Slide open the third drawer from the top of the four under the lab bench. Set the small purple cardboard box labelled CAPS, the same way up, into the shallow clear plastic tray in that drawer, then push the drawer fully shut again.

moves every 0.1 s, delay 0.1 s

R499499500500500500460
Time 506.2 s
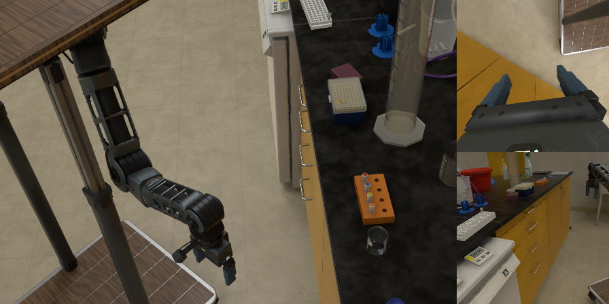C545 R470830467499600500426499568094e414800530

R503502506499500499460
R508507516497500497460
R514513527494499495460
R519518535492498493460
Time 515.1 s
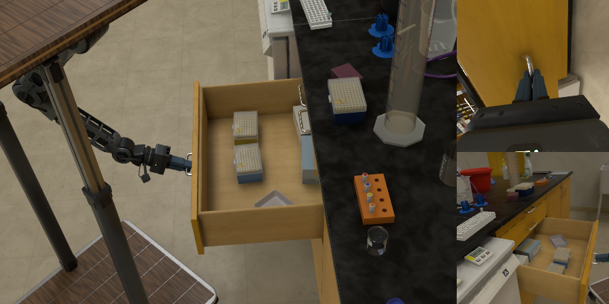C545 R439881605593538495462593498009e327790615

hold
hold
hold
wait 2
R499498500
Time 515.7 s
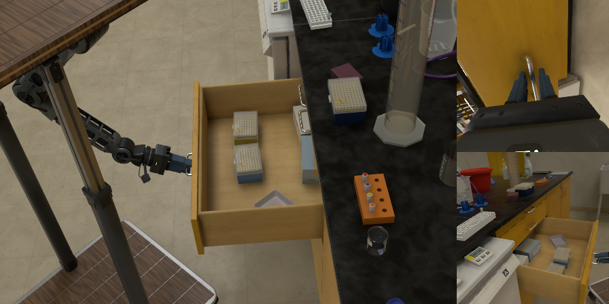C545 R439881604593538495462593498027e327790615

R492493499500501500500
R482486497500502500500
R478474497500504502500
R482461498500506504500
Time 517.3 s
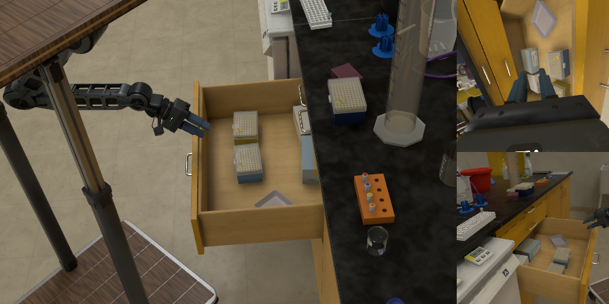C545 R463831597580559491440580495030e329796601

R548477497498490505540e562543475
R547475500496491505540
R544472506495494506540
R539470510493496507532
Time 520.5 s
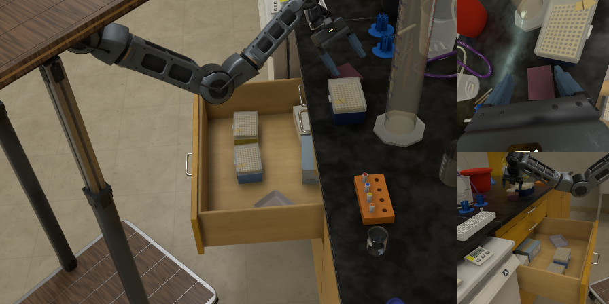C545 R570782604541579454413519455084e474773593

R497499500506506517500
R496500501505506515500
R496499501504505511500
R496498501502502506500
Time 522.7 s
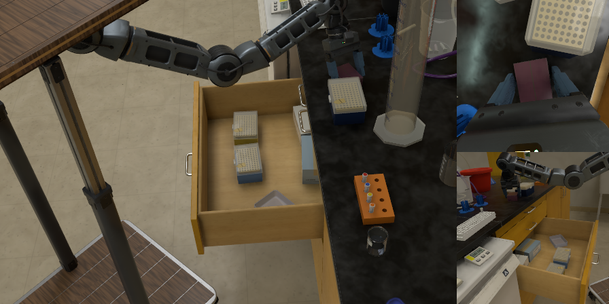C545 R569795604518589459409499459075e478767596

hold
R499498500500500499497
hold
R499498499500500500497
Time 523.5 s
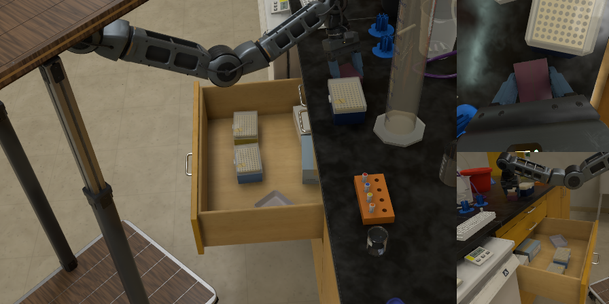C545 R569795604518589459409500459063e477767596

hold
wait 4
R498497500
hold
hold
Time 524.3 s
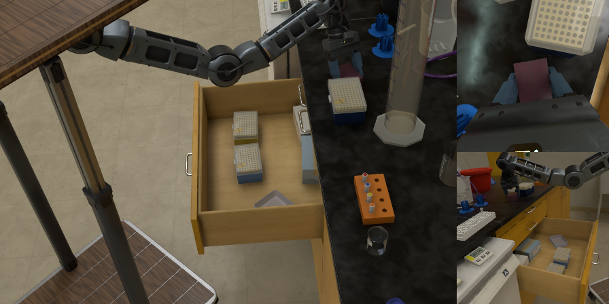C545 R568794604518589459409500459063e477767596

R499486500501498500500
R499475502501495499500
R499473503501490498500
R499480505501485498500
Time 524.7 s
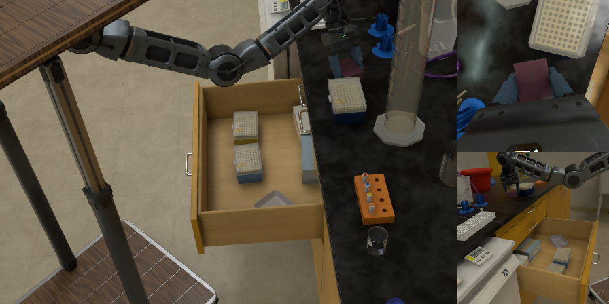C545 R568787605523589461412501452063e478767595

R500485506501482498500
R500489507501481497500
R499492507500480497500
R497493505500481496500
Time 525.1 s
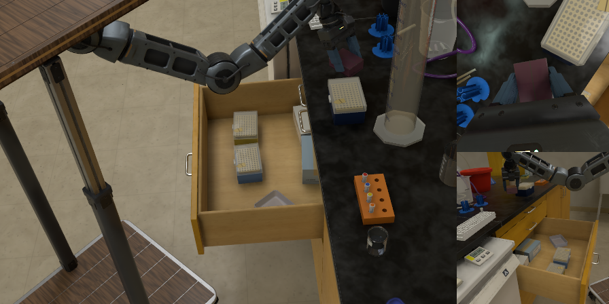C545 R569783608536589471430505429063e475772591

R495494504499481496500
R492496505498481496500
R489496503498481495500
R485497502498482494500
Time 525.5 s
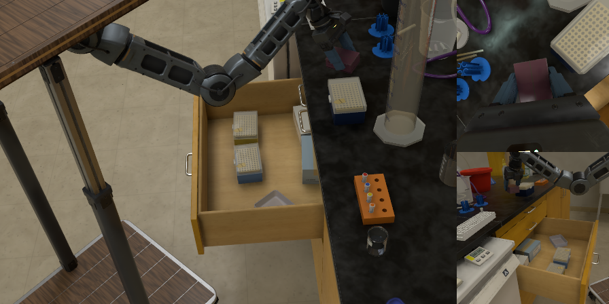C545 R566781610548585481453507412063e470779585

R477499499497482494500
R468502496496483495500
R459505492497485495500
R451508489498488497500
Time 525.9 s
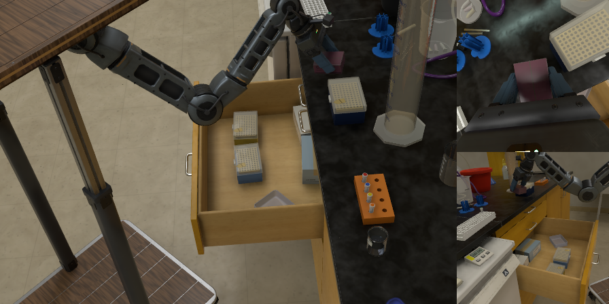C545 R553783608559580491477506403063e458792578

R447511485499492499500
R447513483499496500500
R448515481500499501500
R449517480501500502500
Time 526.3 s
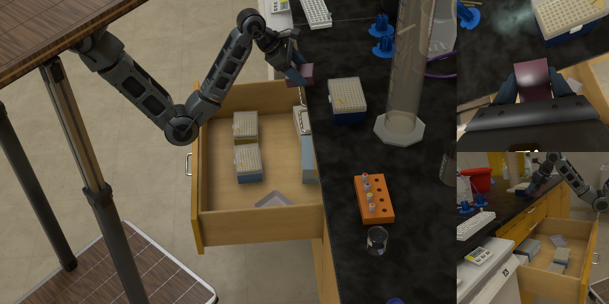C545 R528789600561579496486506401063e439806575

R450521478501502503500
R452525476502505504500
R457529475502507505500
R462534473502508505500
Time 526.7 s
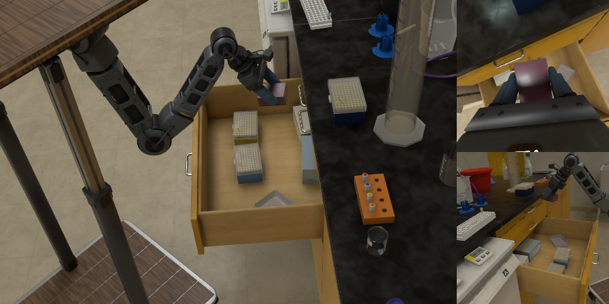C545 R509801590556583494479507402063e416815578

R470540472502510505500
R479546471501513505500
R490549472501514505500
R499550473501515505500
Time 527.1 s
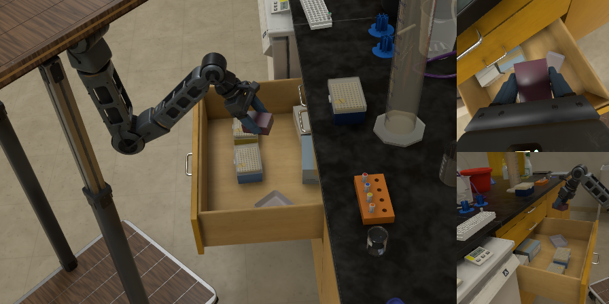C545 R502819579549586488464507407063e399818584

R507549474500515504500
R511549475500515503500
R515548476500515503500
R517547476499516503500
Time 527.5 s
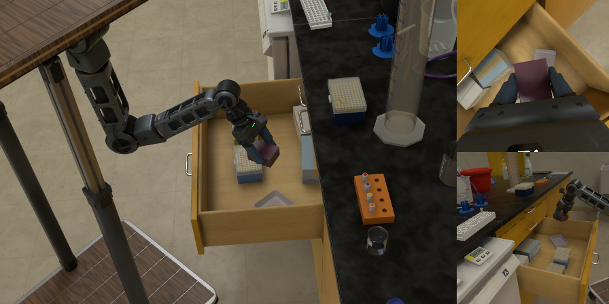C545 R507841568540589478444505417063e398818584

R517546476498516502500
R514546477498515502500
R508548480499512501500
R502547485499509501500
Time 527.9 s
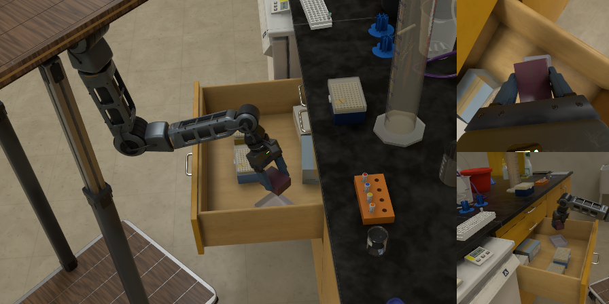C545 R513862559531589468427501431063e405817581

R499537492
R499525497500502500500
R499512500
R499503500
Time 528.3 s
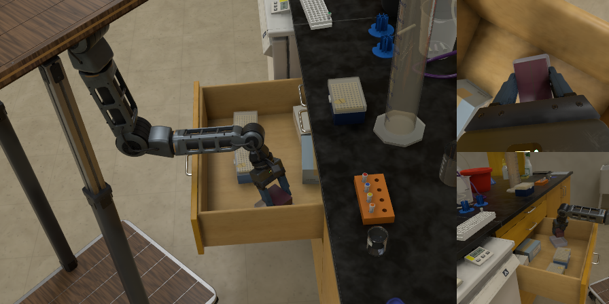C545 R513875557529589466424500435063e406817580

hold
hold
R500507502500499500500
R501516504
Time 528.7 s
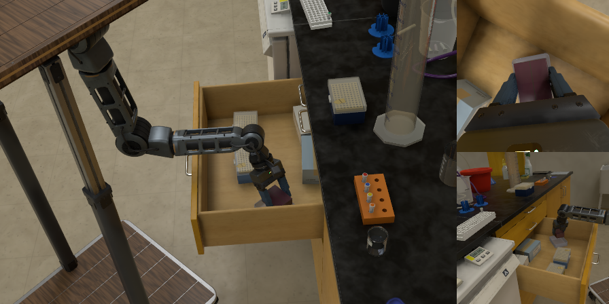C545 R513876557529589466424500435063e406817581

R500522503
R500524501
R499522500
R500517500
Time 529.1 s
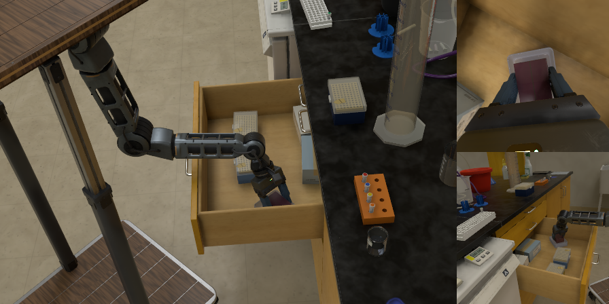C545 R513887558529589466425500434063e407817580

R500512500
R500508500500499500508
hold
R498502500
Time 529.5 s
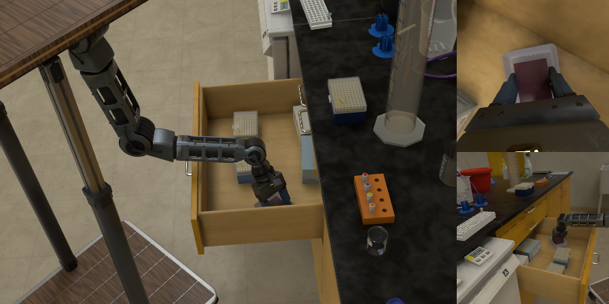C545 R513890558530589466425499434062e409816580

hold
hold
hold
R499487500
R497474500501501499500
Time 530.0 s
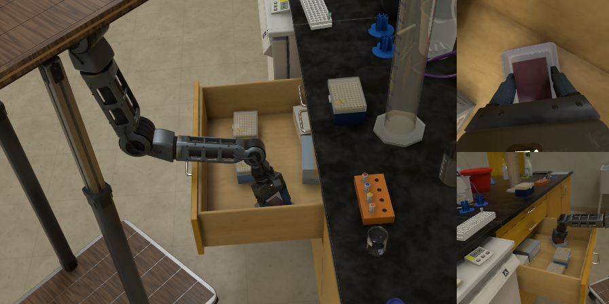C545 R513891558529589466425499434071e408817580

R491465500503502497500
R483461500505502496460
R472461501508504494460
R463463501511505492460e457502524
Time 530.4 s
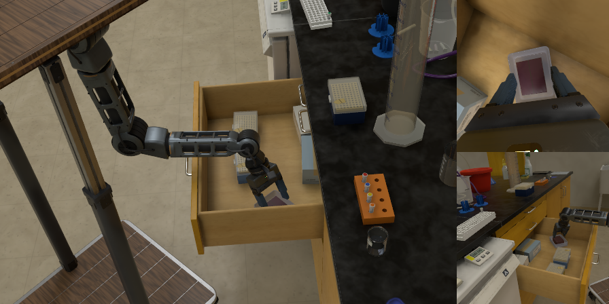C545 R508876558533590470424507436071e397818584

R458465501512506491500
R457466501513506491460
R456467501513506490460
R456467500513507490460
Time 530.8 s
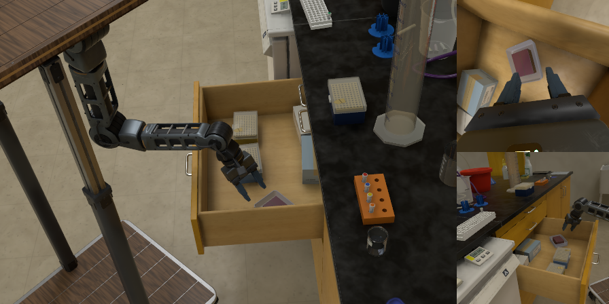C545 R490861558542589484421528446043e377817596

R455469499512507491462e465488532
R454472499511506492500e468486532
R451475500510507494500e467484532
R449478501509507495500e467481531
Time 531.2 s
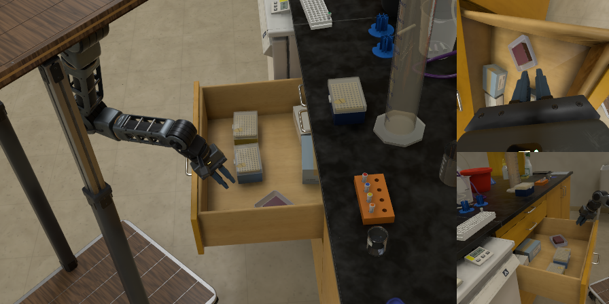C545 R471849558552585495421547460007e362811609

R448484501508507495500e468478532
R448492501508507495500e469476532
R451506503509507496500e472475530
R457520504509506496500e478477524
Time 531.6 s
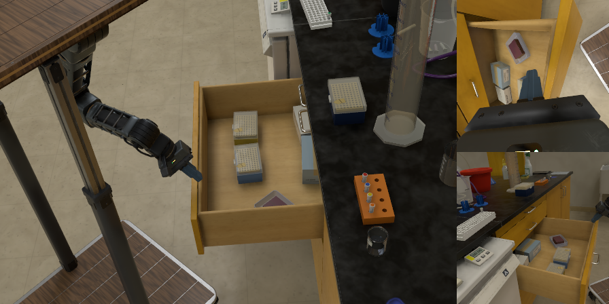C545 R449844559558581499421556475000e348801622

R468534504509506495500
R480543504508505495500e481491497
R496540504507504496500e488500488
R509529503505503498500e502507489
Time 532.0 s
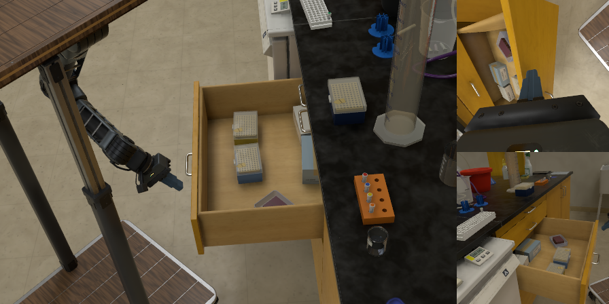C545 R437861561564577505424564491000e341796623

R518515501e511510493
R523505500e514510494
R529500499500500500500e517512493
R534499500e519514491
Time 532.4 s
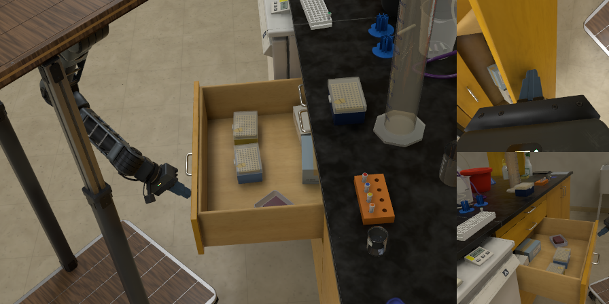C545 R445865561564576506424565493000e347801620

R544499501e525518486
R552498501e530519483
R556498501e532519479
R557498501e533518477
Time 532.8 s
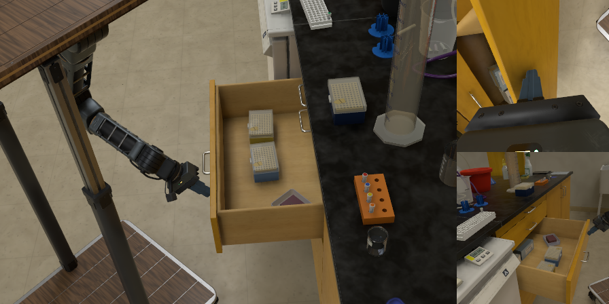C545 R464866562564577506424564493000e359808613

R556498501e533517475
R556498502e534515473
R555498502e534513472
R555498502e535511470
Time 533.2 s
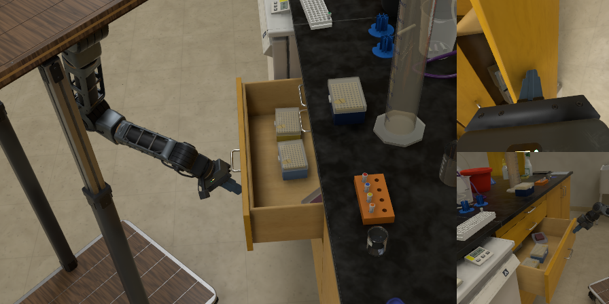C545 R488865563564577506424564493000e375815602

R555498501
R555498501
R554498501
R553498501
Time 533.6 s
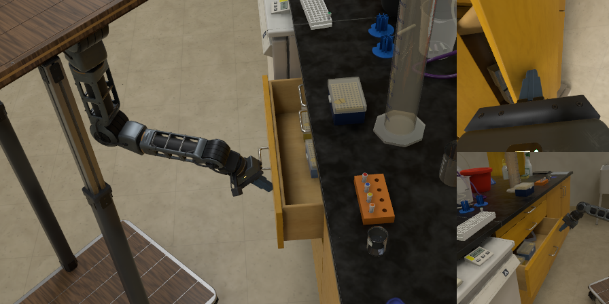C545 R512865564564577506424564493000e392818587

R550498501
R545498501
R535498501
R526497501500500499500
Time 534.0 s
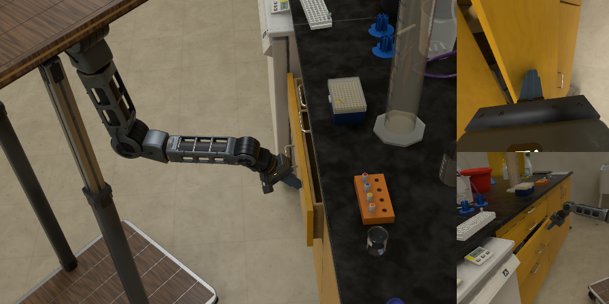C545 R535865566564577506424564493000e408816576

R519497500
R514497500
R509498500
R505499499
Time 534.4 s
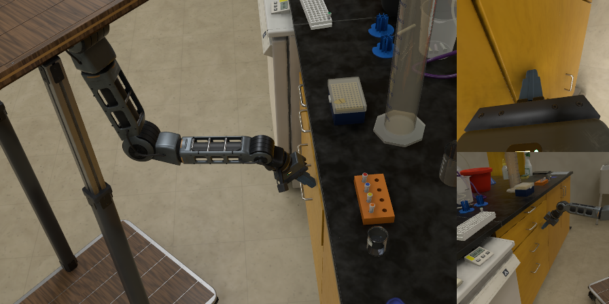C545 R541865566565576506424565493000e414815573

R503498499
hold
hold
R494496499500499499540
R484494499500499499540
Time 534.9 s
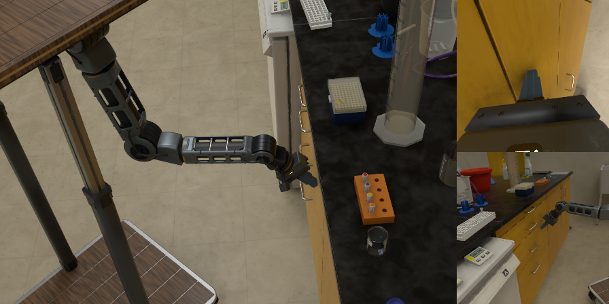C545 R541865566564576506424565493000e414815573

R471493498500500500540
R464491498500500500540
R462491499500500500540
R465492499500500500540
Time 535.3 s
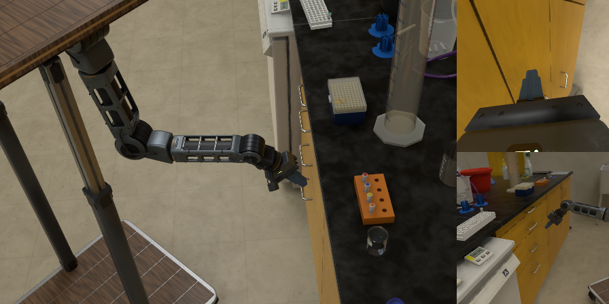C545 R529862565564576506424565493007e401818580

R473494499500500500540
R482495498500500500540
R491497499500500500540
R497498500501500500540
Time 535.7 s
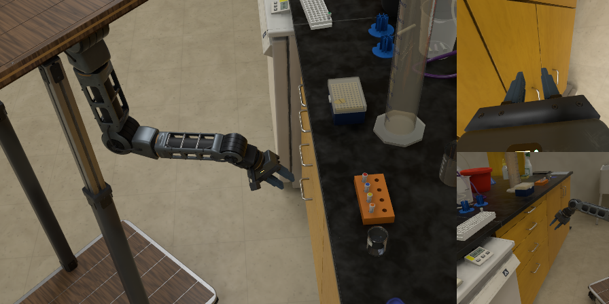C545 R519860565565576506424565492043e394818585

R499499500501500500540
R499499499500500500537
hold
R500498500
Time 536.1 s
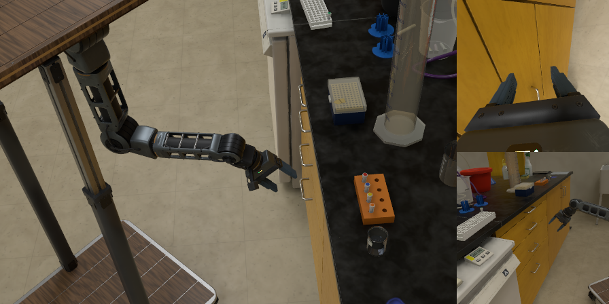C545 R519860565564576506424565493079e394818585

hold
hold
hold
hold
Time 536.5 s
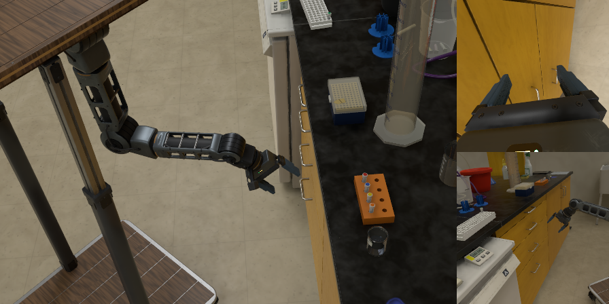C545 R519860565564576506424565493094e394818585

hold
hold
hold
hold
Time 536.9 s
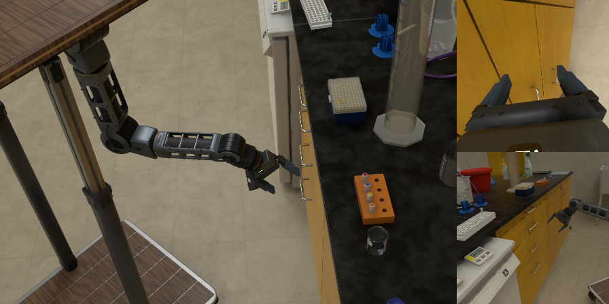C545 R519860565564576506424565493094e394818585

hold
hold
hold
hold
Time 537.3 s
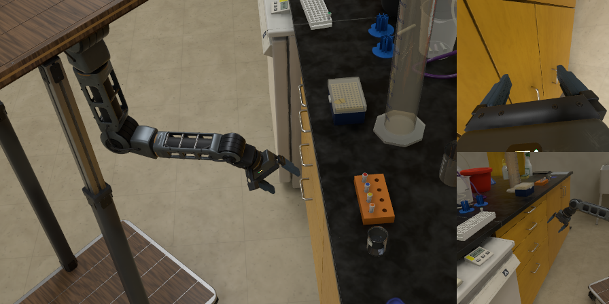C545 R519860565564576506424565493094e394818585

done
